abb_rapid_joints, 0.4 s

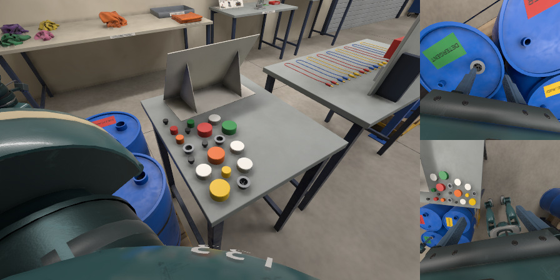R joints 151 -11 -131 50 -15 103 -135, 414 46 478, 0 0 -100, 0 -100 0, 110. L joints 60 114 -98 57 122 -68 -34, 67 778 81, 0 -1 -100, 50 -87 1, 58. Torso joints 418. Base. Head 40 44. Camera 92 53 499, 55 46 -69, 64 -77 0
T_ROB_R: MoveAbsJ [151.4,-11.1,-131.1,49.6,-14.8,102.7,-135.1], vmax, fine, tool0;
T_ROB_R: g_MoveTo 110.0;
T_ROB_L: MoveAbsJ [59.7,113.6,-98.4,57.4,122.1,-68.2,-33.9], vmax, fine, tool0;
T_ROB_L: g_MoveTo 58.4;
Set_torso [417.6];
Set_base [0.0,0.0,0.0];
Set_head [40.0,44.0];

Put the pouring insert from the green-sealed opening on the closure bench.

T_ROB_R: MoveAbsJ [151.4,-11.1,-131.1,49.7,-14.8,102.7,-135.1], vmax, fine, tool0;
T_ROB_L: MoveAbsJ [67.2,107.0,-112.0,43.0,129.0,-67.7,-43.6], vmax, fine, tool0;
